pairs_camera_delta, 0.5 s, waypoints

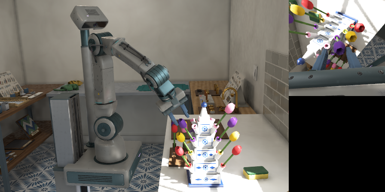R 148 91 1215, 45 73 52, -81 57 -10, 44. Base. Camera 1608, -4 -97 -23

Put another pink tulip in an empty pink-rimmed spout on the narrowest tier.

position x=+11 y=-37 z=+47 rotation rx=-3.9 ry=-5.0 rz=+1.1
